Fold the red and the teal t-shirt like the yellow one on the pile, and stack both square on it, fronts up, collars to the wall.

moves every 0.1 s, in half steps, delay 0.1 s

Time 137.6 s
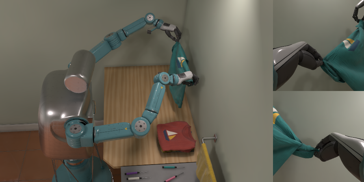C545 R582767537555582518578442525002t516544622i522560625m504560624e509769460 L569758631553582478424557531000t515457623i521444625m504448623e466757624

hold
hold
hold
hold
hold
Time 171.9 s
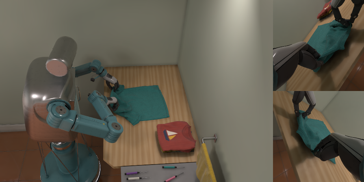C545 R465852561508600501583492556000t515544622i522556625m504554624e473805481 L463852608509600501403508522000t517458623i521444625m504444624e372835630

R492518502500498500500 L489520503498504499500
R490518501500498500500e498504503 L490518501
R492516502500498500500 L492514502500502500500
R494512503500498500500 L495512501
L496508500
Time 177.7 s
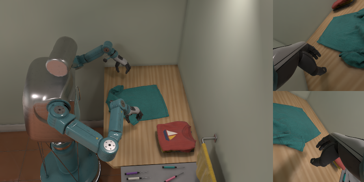C545 R500834527500600500587500549045t515517624i521577625m504576625e471788442 L479835640500600500401500516044t515483624i521424625m504423625e394824649

R498502520500484500500 L496500484500516500500
R497502521500484500500 L494500483500518500500
R497502521500482500500 L493502480500518500500
R498502524500482500500 L493502480500520500500
R498504524500480500500i500499500e506492513 L493500480500520500500
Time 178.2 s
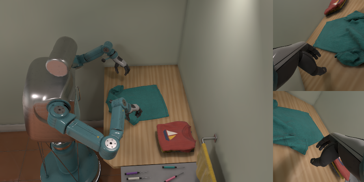C545 R499835533500600500579500561045t515517624i521577625m504576625e472788445 L477836636501600500405500530044t515483624i521424625m504423625e394823650

R497506526500480500500 L493500480499522502500e504500498
R498504527500478500500 L492502477499522502500
R498506527500478500500 L493504475500522500500
R498506527500478500500t500501500 L493504475500524500500t500501500
R497508529500478500500 L491502476500524500500
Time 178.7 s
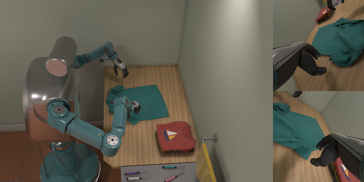C545 R499836539500600500566500575044t515517624i521576625m504576625e474787449 L476836630500600500413500549044t515483624i521424625m504423625e394823649

R499510530500478500500 L491502476500524500500
R499510530502478501500 L492504474500524500500
R498510527502478501500t500501500i500499500 L492506474499522502500
R499512525501478498500m500499500 L492504474499522502500
R499512525501480498500 L492504477500522500500
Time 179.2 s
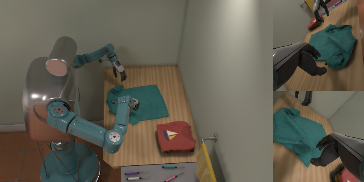C545 R499839547500600500550500587043t515518624i521575625m504576625e476788454 L473837623500600500425500566045t515483624i521424625m504423625e396822650

R499514525500480500500 L492504477500522500500
R499514525500480500500 L492508477498522499500
R500516523500482500500i500501500 L493514480498520499500
R500522521500482500500 L493522480500518500500
R501530519500484500500 L493532480500516500500
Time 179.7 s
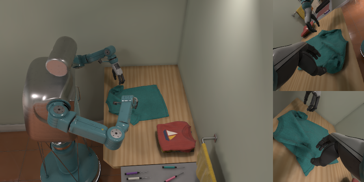C545 R499843553500600500534500594042t515518624i521575625m504575625e477789460 L471840617500600500439500579045t515483624i521424625m504423625e397823649

R501538519500486500500 L494536483500516500500
R502540517500486500500 L493536484500514500500
R501536514500488500500 L495530485500512500500
R500520507e501504510 L496518491
R501508503500498500500e502496504 L499506497
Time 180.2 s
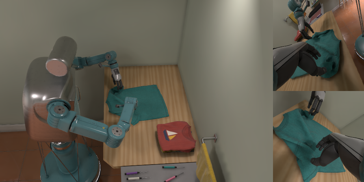C545 R499852558500600500522500598042t515518624i521576625m504575625e477793465 L470848613500600500449500586045t515483624i521424625m504423625e395825647

L500500500500502500500
R500500500
hold
R500502500 L500502500
R500504500 L502508501
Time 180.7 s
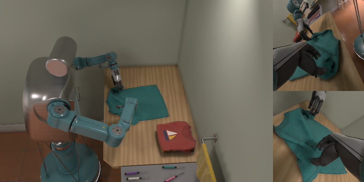C545 R499852558500600500521500598042t515518624i521576625m504575625e477793465 L470848613500600500450500587045t515483624i521424625m504423625e395825647

R500508500 L502514501500502500500
R500510500 L502516501500504500500
R500512500 L503516499500506500500
R500514500 L503516499
R500514500 L502516501500504500500e503508490
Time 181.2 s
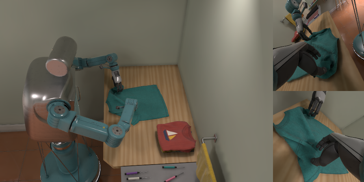C545 R499855558500600500521500598042t515518624i521576625m504575625e477794466 L470852613500600500453500588045t515483624i521424625m504423625e396826647

R500512500 L502518501500504500500
R501510503 L502516501500506500500t500499500
R501508503 L502512501
R500506500 L502508501
hold
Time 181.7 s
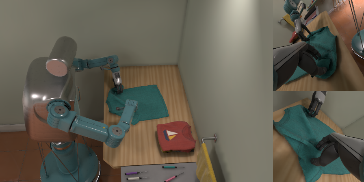C545 R499857558500600500521500598042t515518624i521576625m504575625e476796466 L471856614500600500456500590044t515483624i521424625m504423625e396827645

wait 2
Rt500499500
Rt500502500i500497500m500498500 Lt500498500i500503500m500503500
Rt500505500 Lt500495500m500502500
Rt500502500m500498500 Lt500498500m500502500
Rt500506499i500496499m500498499 Lt500495500i500503500m500502500
R499500497t501510498i500493499m500496499 Lt500490499i500507499m500504499
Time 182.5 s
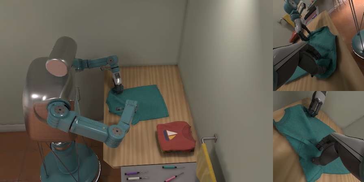C545 R499857558500600500521500598036t515522624i521572625m504573625e476796466 L471856613500600500456500590038t515479624i521427625m504426625e396827645

Rt500501500i500499500m500500501 L499500502t499500500i500501500m500501500
Rt500504499i500497499m500498500 Lt500495499i500505499m500503499
Rt499496501i500502501m500499501 Lt500504501i500498501m500500501
Rm500499500
Rt500497501i500502501 Lt500502501i500499501
R499500497t500505499i500497499m500498499 L499500502t500494499i500505499m500502499
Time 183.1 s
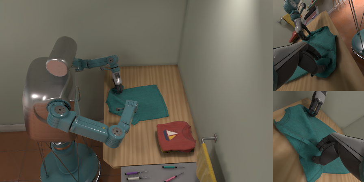C545 R499857557500600500521500598032t515524624i521570626m504571625e476796466 L471856614500600500456500590033t515477624i521429626m504428626e396827645

Rt500501500i500498500m500498500 Lt500498500i500502500m500503500
Rt501505499i500495499m500498499
Rt501510498i500492498m500496499 Li500500501m501500500
Rt502516496i499489497m500494498 Li500501500m500501500
Rt501514496i499491498 Lt501492498i500506498m500503499
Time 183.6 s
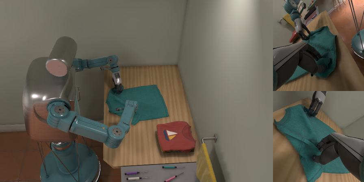C545 R499857557500600500521500598014t516535622i521561623m504566624e476796465 L471856614500600500456500590029t515475624i521432626m504430625e395827645

Rt501510497i500494498m500496499 Lt501485497i500510497m500506499
Rt500504499i500497500m500497500 Lt501482495i499512497m500506498
R501500498t500503499i500497499m500497500 L499500502m500505499
R499500497t500504499i500496499m500497500 Lt501491497i500506498m500504499
R499500497t500505499i500495499m500497500 L499500502i500505499m500504500
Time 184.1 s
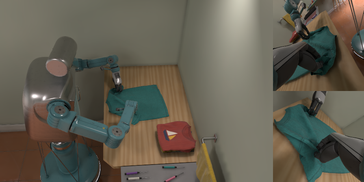C545 R499857557500600500521500598001t517542620i521557623m504561623e476796465 L470856614500600500456500590003t516459621i520443623m504438624e395827645

R499500497t500505499
Rt500506499i500494499m500498500 Lt500494498i500506498m500503499
Rt500507498i499493498m500497500 L499500502t501492498i500507498m500503499
R499500497
Rt500508498i499492498m500497500 L501500503
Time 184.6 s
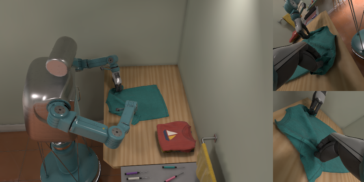C545 R499857556500600500521500598000t516543621i520556624m504557623e476796465 L470856614500600500456500590001t516458621i521443624m504441623e395826646

Rt501508497 Lt500491497i499508497m500503499
Rt501509497i500491497 L499500502i499509497
Rt501510496i500490496m500498499
L500500500
R501500498 Lm500503500
Ri500490497
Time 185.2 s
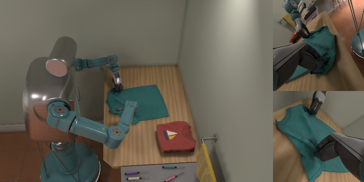C545 R499857556500600500521500598000t516543622i521556624m504555623e476796464 L470856615500600500456500590001t516459622i521444624m504442623e395826646

Lt501490497i500509497
Lt501489496i500510497m501503499
Rm500498500 Lm501504499
Rt501511496
Lt500488496i499510496
Ri498490496 Li499511496m500504498
Rm500498499
Rt501511496 Lt500487495
hold
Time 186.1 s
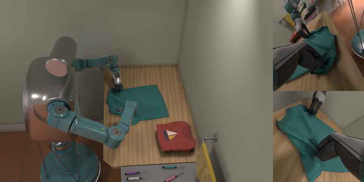C545 R499857556500600500521500598000t515543622i520556625m504554623e476796464 L470856615500600500456500590000t517459623i522444625m504443624e395826646

Ri500489496 Lm500505499
R498498499t502511496 L500498500
R497488498502502501500 L499492502m500505498
R496476495502504501500t501512495m500497499 L500484504500498500500i499512496
R492470493500506500500 L499480506500496500500
R492470491500508500500 L499478506
R490468490500508500500 L498478508499496502500t501486495
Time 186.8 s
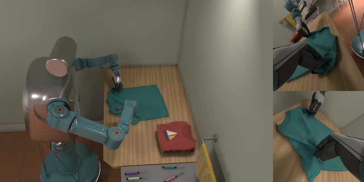C545 R497853555500600500524500597000t516543622i521556625m504554623e476793461 L470853616500600500454500589000t516459623i522445625m504445624e395825647

R490468490500508500500 L498478508500494500500
R488470489500508500500 L498480508500494500500
R487472486500508500500 L497482510502496501500i498512495m500504499
R486476485500510500500 L496484511502496501500
R487480483500510500500 L498486512500494500500
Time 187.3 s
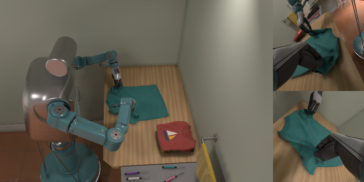C545 R494845552500600501532499595000t516543622i521556625m504553623e476791456 L469847618500600500451499587000t516458623i522445626m504445624e395823649

R482488483500510500500 L497490514500492500500t501486494i498513495
R481494480503512499500 L497496514500492500500m501504498
R479500476505514499500e487504470 L493500517500492500500
R478502474506514497500 L492502518500492500500
R475504472506514497500 L491502520500492500500
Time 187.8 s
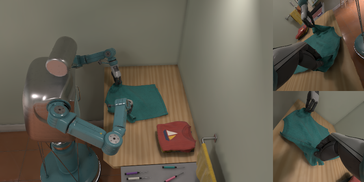C545 R490842546502600503542496591000t516543622i521556625m504553623e473791449 L468846622500600500445500583000t516458623i521445626m504446624e392823650

R473506471507516495500 L492502523500492500500
R475506472507516495500 L492504523500492500500
R475508472507516495500 L491506520500490500500
R476508473508516498500 L492506518500490500500
R477510475506514497500 L491506516502492501500
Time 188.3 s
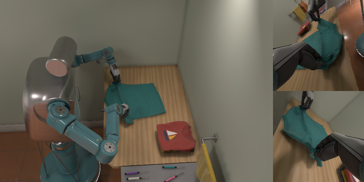C545 R483844539507599510554488583000t516543622i521556625m504553623e466797440 L466847627500600500438500579000t515459623i521445626m505446624e387822650

R480512479507512495500 L494508515502492501500
R482514483506510494500 L495510513500492500500
R484516484505510496500 L494510510500494500500
R486518485505508496500 L494512510500494500500
R487520486506508494500 L495516509500494500500
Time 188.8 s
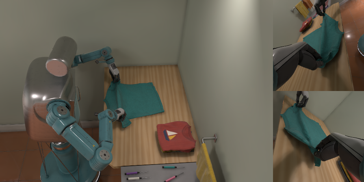C545 R479847534512598514562482576000t516543622i521556625m504553623e459803435 L464849631499600500433500575000t515459623i521445626m505446624e383823650

R488520489505508496500 L496516507500494500500
R487520490505508496500 L496516507500494500500
R490520490505506496500 L498514508500494500500
R492520491505506496500 L497514505
R492518493504506498500i499488495 L498512503500496500500
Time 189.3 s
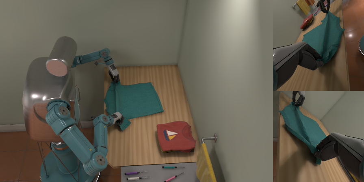C545 R476852531517597518566475571000t516543622i521556625m504553623e453808432 L463853633499600500430500571000t515459623i521445626m505445624e381824648

R495510497 L499508502
hold
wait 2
R500502500
R500504500 L500502500
R499506502 L501504498
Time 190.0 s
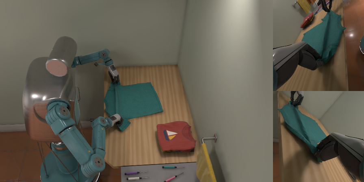C545 R475855531518597519567474569000t516543622i521556625m504553623e451809431 L463854633500600500429500570000t515459623i521445626m505445624e380824648

R500506504 L500508496
R500508504 L500508496
R500508504 L499508497
R500506504 L501508498m500504498
R499504502t501507497i500492497m501500500 Lt501491497i500508497m500502499
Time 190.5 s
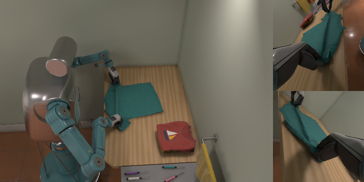C545 R475856532518597519567474570000t516543622i521556625m504553623e451811432 L463856632500600500429500570000t515459623i521445626m505445624e380825647

Rt500497500i500500499m500504501 Lt500501500i500501499m500498500
Rt499490502i500505500m500507502 Lt500507501i500496500m500495501
Rt499489502i500505500m500507501 Lt500508502i500495500m500495501
Ri500505501m500504501 Lt500508501i500494500m499496501
Rt500496501i500502501 Lt500504500i500497500
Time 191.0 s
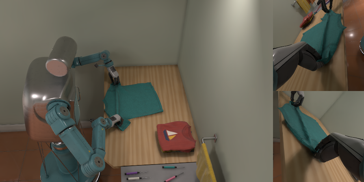C545 R475857532518597519567474570011t515534624i521560625m504560625e451811432 L463857632500600500429500570009t515465624i521441625m504441625e380825647

Rt500499500 Lt500501500i500499500m500499500
Rt500498500i500502500m500503500 Lt500502500i500498500m500498500
Rt500497500i500503500m500504500 Lt500503500i500497500m500496500
Lt500503500
Ri500502500 Li500498500
Rt500498500i500502500m500502500 Lt500502500i500498500m500498500
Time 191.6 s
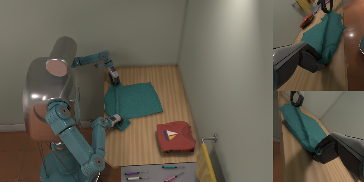C545 R475857532518597519567474570020t515529624i521564626m504565625e451811432 L463857632500600500429500570019t515470624i521436625m504436626e380825647

Rt500496500i500504500m500504500 Lt500505500i500495500m500496500
Li500496500
hold
Lt500501500
hold
R500498500t501498500i500502500m500502500 L500498500t500502500i500498500m500498500
R500490496e505488496 L499488506t500503500i500497500m500497500e503500499
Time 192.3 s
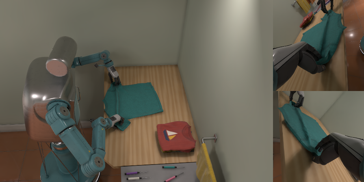C545 R475857532518597519567474570028t515525624i521568626m504569625e451811432 L463857632499600500429500570028t515475624i521432625m504432626e380825647

R499480490e506482490 L499476513t500502500i500498500
R498474487t500496500i500504500m500504500 L500470516t500505500i500495500m500495500
R501474487t500498500i500502500m500502500 L502468517500498500500t500502500i500498500m500498500
R505472487499500502500t500496500i500504500m500504500 L503470515500492500500t500504500i500496500m500497500
R505474487495502504500t500498500i500501500m500501500 L505472512500488500500i500498500
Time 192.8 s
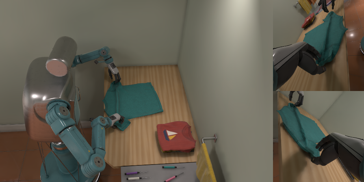C545 R475850529518597519567474570036t515522624i521572626m504573625e452806429 L463849636500600500427500568037t515479624i521427625m504427626e381823649

R509472489494502506500t500497500i500503500m500502500 L508474509500484500500m500498500
R513472489493502508500 L512474511500482500500i500499500
R519472488493502508500t500498500 L515472511500482500500
R524472491492502507500m500501500 L517472510500482500500t501501500i500499500m500499500
R530474492492502507500 L522474510500482500500
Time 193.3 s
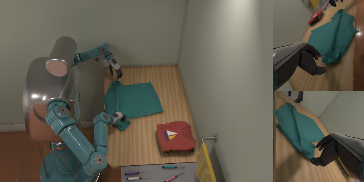C545 R479843526512599512570483569041t515519624i521575626m504575625e456799429 L467842638500600500417500556041t515481624i521425625m504425626e383821651

R534476492492502507500t500499500m500501500 L524478511500480500500t500501500
R539476492493502508500 L526480510500480500500t500501500
R542478494493502508500t500499500i500501500m500501500 L527482509501482498500t500501500m500499500
R545480498493502508500e524470511 L530486508501484498500
R545482498493502508500t500499500 L530488508500484500500t500501500i500499500
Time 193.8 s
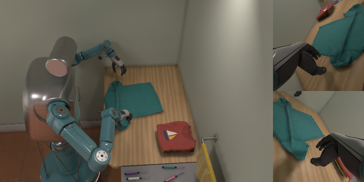C545 R489838524505600506572492569043t515518624i521576626m504576626e462792431 L474837641500600500409500542043t515482624i521424625m504424626e389820652

R544486500494502506500 L529490505500486500500
R544488500495502504500 L529494505500486500500
R542490499495502504500 L528496504500488500500
R537494500495500504500 L524498502500490500500
R522496501496500502500 L515498502501494498500
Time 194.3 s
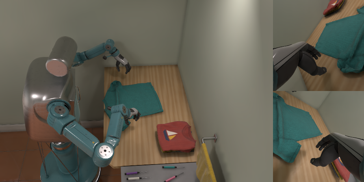C545 R500835524500600501573499568044t515517624i521576626m504576626e466788435 L481836642499600500405500531044t515483624i521423625m504423626e396819653

hold
R500500500
hold
hold
hold
R506502510500494500500 L505502496500506500500
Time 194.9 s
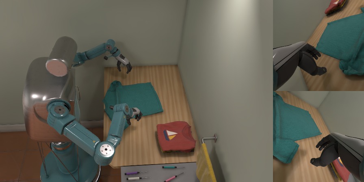C545 R500834524500600500573500568044t515517624i521576626m504576626e466788435 L482835642500600500405500530044t515483624i521423625m504423626e396820653

R512504523500488500500 L512506491500512500500i500501500
R517506531500484500500 L517506487500518500500
R518508533500482500500t500501500i500499500m500499500 L519506483500520500500t500499500m500501500
R519508536500480500500 L522506482500522500500
R520508541501478498500i500498500 L522508482500524500500
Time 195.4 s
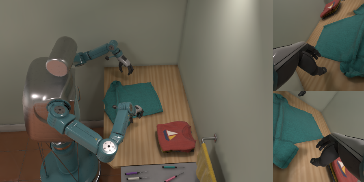C545 R504836531500600500562500578043t515518624i521576626m504576626e470789442 L486837639500600500410500544043t515482624i521424625m504424626e401819652

R522508542501476498500t500501500i500499500 L523508481500526500500t500499500i500501500
R523508545500474500500 L524508479500526500500m500501500
R523508545500474500500t500501500m500499500e520494546 L526508478500526500500t500496499i500503499m500502499
R524510546500474500500i500499500e519494548 L525508480500528500500t500498500i500501500
R523510545501476498500t500501500m500499500 L525508480500528500500t500496500i500503500m500502500
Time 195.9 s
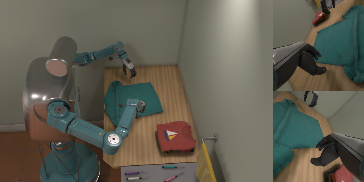C545 R510838543500600500543500590041t515519624i521574626m504575625e475788453 L492839634500600500423500564038t515480624i521426625m504426625e410817651

R523510545500476500500t500502500m500499500 L525508480500526500500t500500501i500500501
R522508542500476500500m500499500 L524508479500526500500t500496500i500503500m500501500
R522506542500476500500i500499500m500498500 L523508481500524500500t499500500i500501500
R519508539501478498500m500499500 L522506482500522500500t500501500i500500499
R517508535501480498500i500498500 L521506484500522500500t500501500i500499500
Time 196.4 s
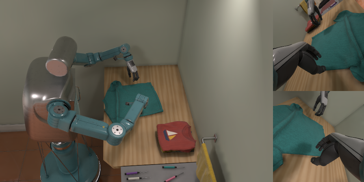C545 R516841554500600500523500597038t515520624i521573626m504573625e478789468 L498841629500600500440500580035t515478624i521428625m504427625e420816647

R515508530500482500500t500501500i500499500 L518506485500520500500t500501500
R515504527500486500500 L514504487500516500500
R509502517500492500500 L507502492
hold
L500500500500500500500
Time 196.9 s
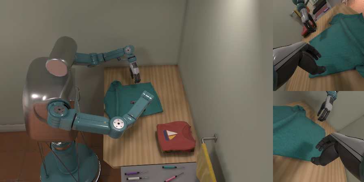C545 R519842560500600500512500599036t515521624i521572626m504573625e479790476 L501842626500600500449500586036t515479624i521427625m504427625e425814645

hold
R500502500
hold
B501500500
B509501500
B524504500
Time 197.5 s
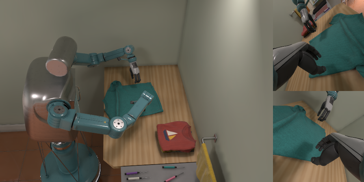C545 R519842560500600500513500599036t515521624i521572626m504573625e480790477 L502841626500600500450500586036t515479624i521427625m504427625e426814646

B539506500
B548508500
B549508500
B543507500
B531505500
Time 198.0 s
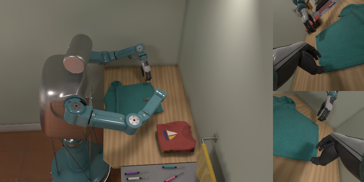C545 R543842567500600500513500599036t515521624i521572626m504573625e503790484 L526842634500600500449500586036t515479624i521427625m504427625e449814653

B514502500
hold
hold
hold
hold
